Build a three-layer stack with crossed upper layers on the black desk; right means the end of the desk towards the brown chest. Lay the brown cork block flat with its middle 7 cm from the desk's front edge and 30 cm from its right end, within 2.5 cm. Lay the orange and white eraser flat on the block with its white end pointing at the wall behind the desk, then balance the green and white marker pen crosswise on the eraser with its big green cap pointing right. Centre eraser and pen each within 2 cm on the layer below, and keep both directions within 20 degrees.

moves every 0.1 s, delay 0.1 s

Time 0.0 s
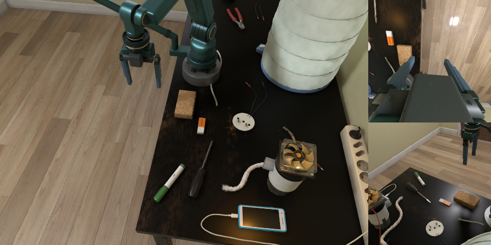C555 R467655395500600500401500514080

hold
R505503502
R514507504
R527514508501500500500
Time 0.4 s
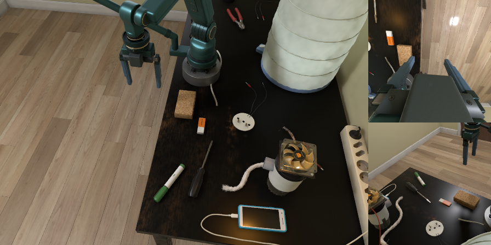C555 R467656395500600500401500514080

R541520512
R552527515502500499500
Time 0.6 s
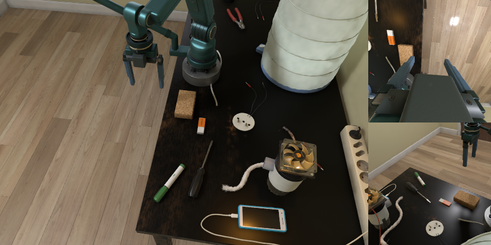C555 R470657396500600500401500514080

R559531517503500499500
R559536518503500499500
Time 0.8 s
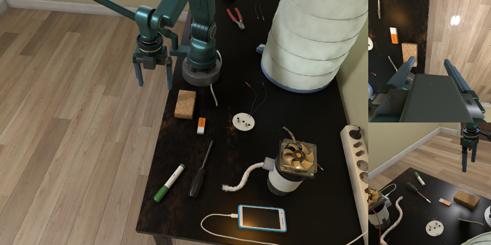C555 R477661398500600501401500514080

R554541517503500499500
R542542514
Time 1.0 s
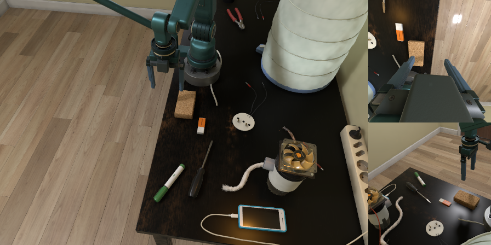C555 R486666400500600503401500514080

R529539510502500499500
R516530506
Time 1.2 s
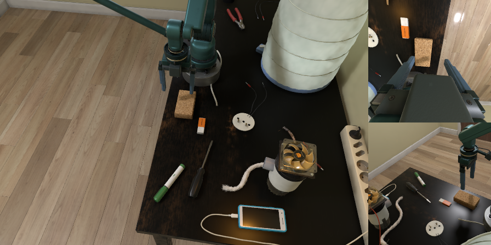C555 R493672403500600504401499514080

R508518503
hold
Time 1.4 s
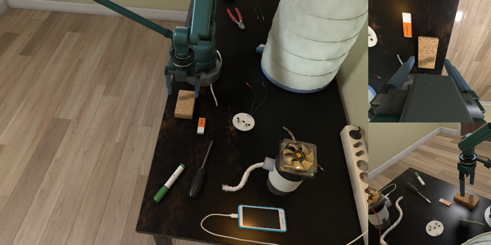C555 R497678404500600505401499514080

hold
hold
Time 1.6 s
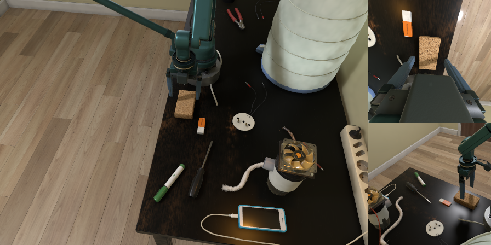C555 R497680404500600505401500514080

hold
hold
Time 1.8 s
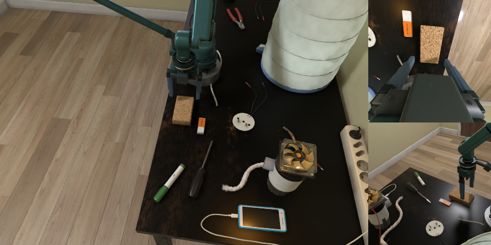C555 R497680404501600505401500514080

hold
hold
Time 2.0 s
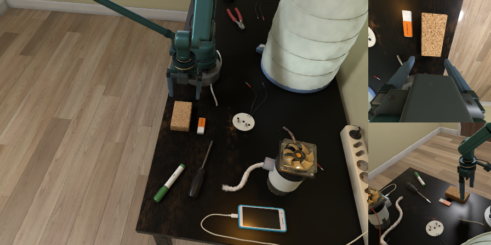C555 R497680404501600505401500514080

R498500492499500500500
R496500483498499500500
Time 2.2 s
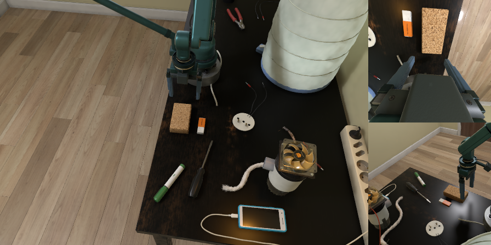C555 R497680404501600505401500514080

R494500472497499501500
R492500465496498501500
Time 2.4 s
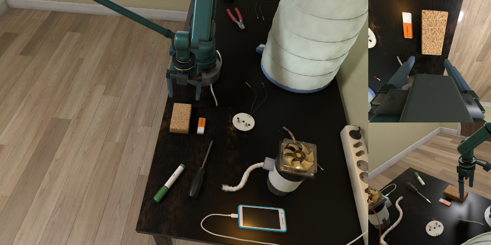C555 R497680403501600505401500514080

R492500465496499501500
R493500469
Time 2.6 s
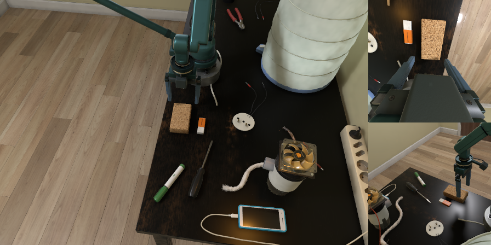C555 R496680398500600503401500513080

R495500479
hold
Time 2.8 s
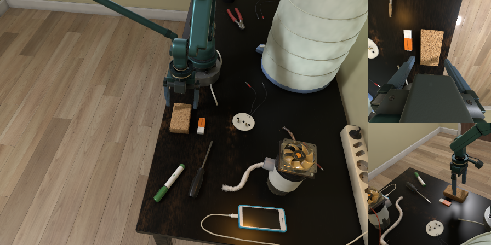C555 R495680393500600501401500513080

R499500495499499500500
hold
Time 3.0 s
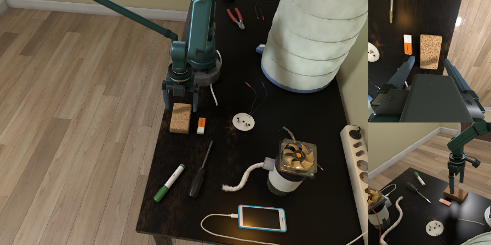C555 R494680390500600501401500513080

hold
hold
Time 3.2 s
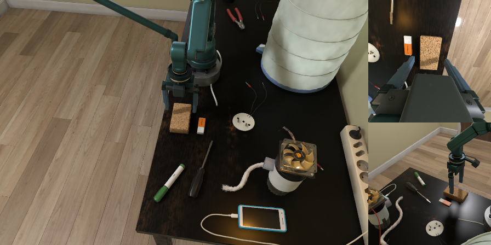C555 R494680390500600500401500512080

R500507499
R499515497
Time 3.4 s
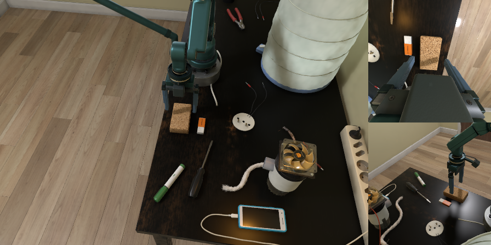C555 R494680390500600500401500512080

R499524497
R499529497500499500500
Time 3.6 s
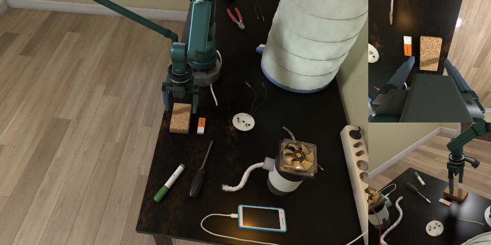C555 R494681389500600500401500512080

R500528499
R500524500
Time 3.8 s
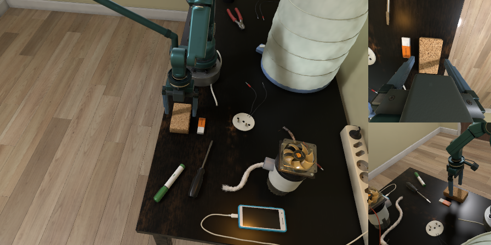C555 R494685389500600500401500512080

R500517500
hold
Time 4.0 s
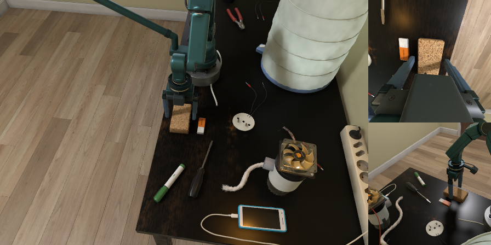C555 R494690389500600500401500511080

R500505500
hold
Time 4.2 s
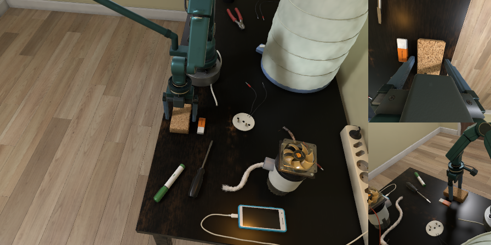C555 R494692389500600500401500511080

hold
R500500500500500500460
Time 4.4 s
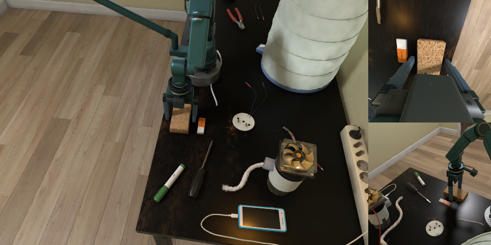C555 R494692389500600500401500511080

R500500500500500500460
R500500500500500500460
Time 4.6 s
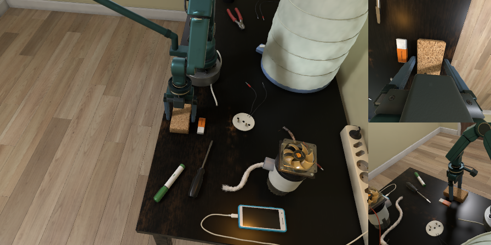C555 R494692389500600500401500511061

R500500500500500500490
R500500500500500500490
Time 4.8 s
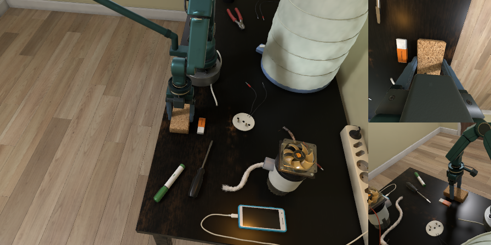C555 R494692389500600500401500511061

R500500500500500500490
hold
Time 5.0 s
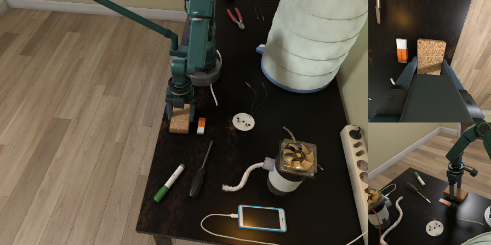C555 R494692389500600500401500511061

hold
hold
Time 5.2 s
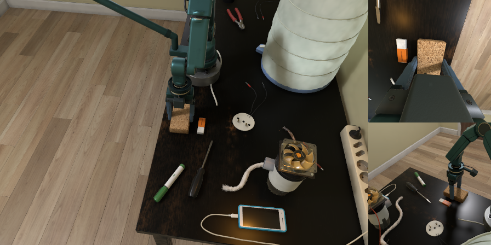C555 R494692389500600500401500511061

hold
R500490500
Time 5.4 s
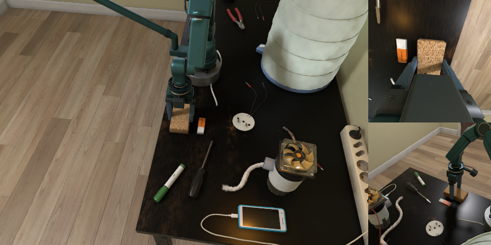C555 R494692389500600500401500511061

R500479498
R499468487500501500500
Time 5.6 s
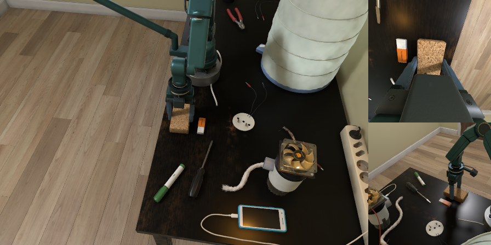C555 R494692389500600500401500511061

R497464473
R495474457500502500500
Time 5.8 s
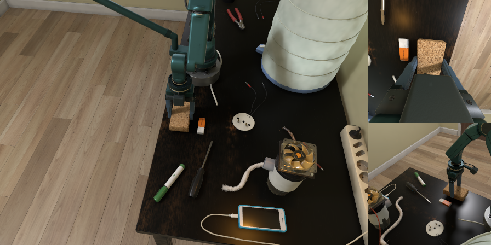C555 R494688388500600500401500511061

R494489448500502500500
R495506454
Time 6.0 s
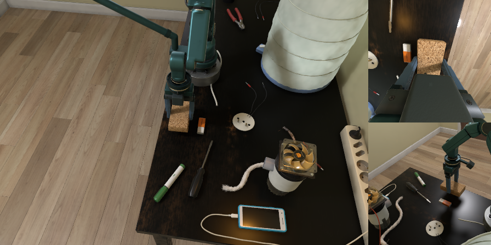C555 R493682383500600500401500512061

R497517466
R498516481499501500500
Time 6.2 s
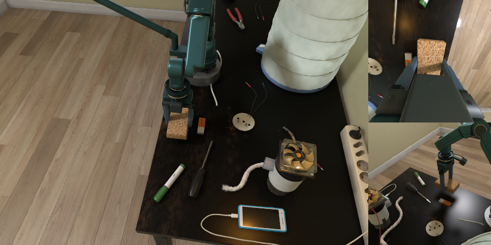C555 R493682375500600501401500513061

R499511490
hold
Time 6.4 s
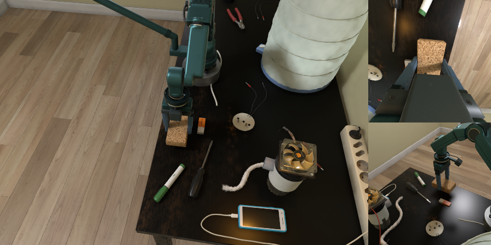C555 R492685371500600501401500513061

hold
hold
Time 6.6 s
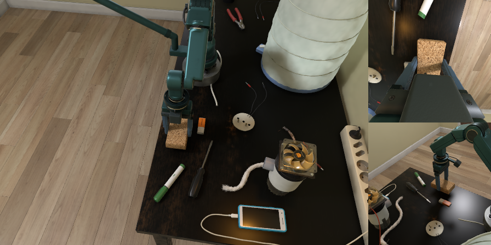C555 R492686370500600500401500514061

R500500500
R500501500
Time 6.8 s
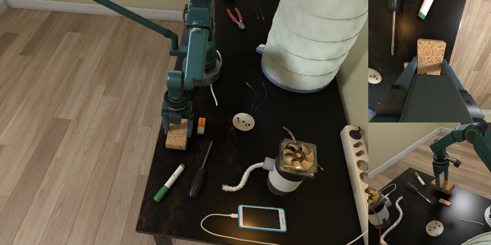C555 R492686370500600500401500514061

R500506500
R500512500
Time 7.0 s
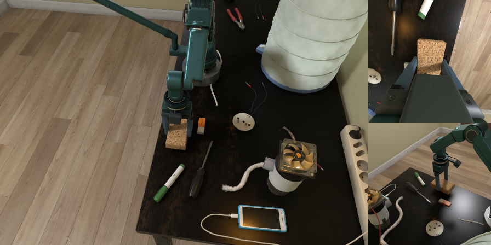C555 R492686370500600500401500514061

R500516500
R500516500
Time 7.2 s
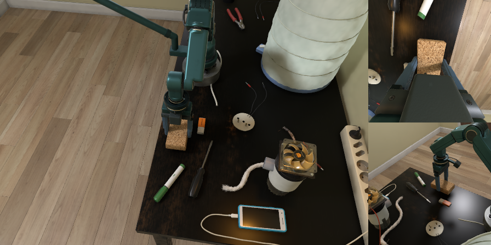C555 R492687370500600500401500514061

R500513500
R500508500
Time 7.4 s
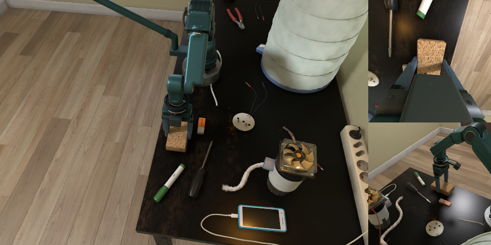C555 R492690370500600500401500514061

hold
R500502500500500500519
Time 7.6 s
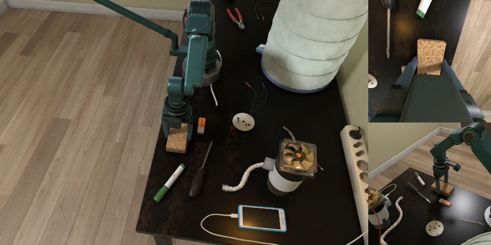C555 R492692370500600500401500514061

hold
hold
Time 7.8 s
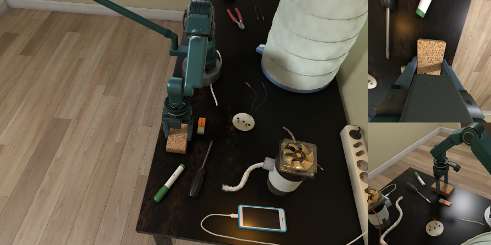C555 R492692370500600500401500514066

hold
hold
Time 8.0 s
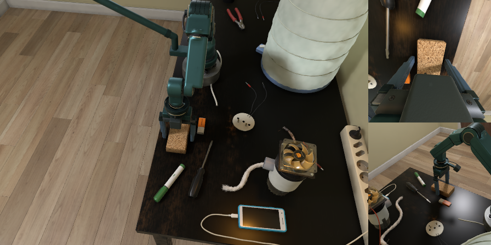C555 R492692370500600500401500514080

hold
R500491500
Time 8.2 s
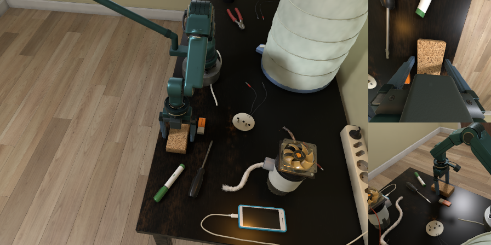C555 R492692370500600500401500514080

R500481500500501500500
R503469502500505500500
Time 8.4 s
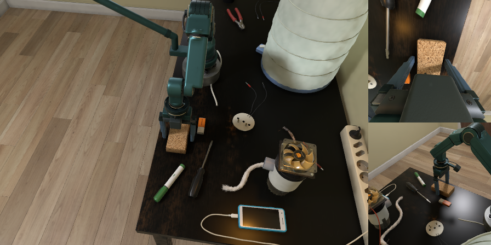C555 R492692370500600500401500514080

R506464506500511500500
R510468511500524500500
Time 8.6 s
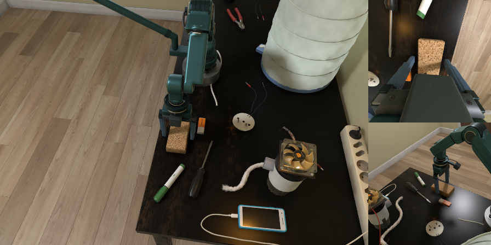C555 R492688370500600500401500515080

R513478514500537500460
R515488516500547500460
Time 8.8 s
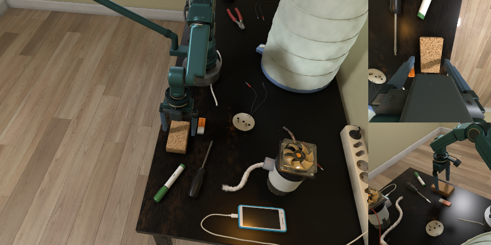C555 R494682371500600500403500523080

R516494517500552500471
R516498517500554500500
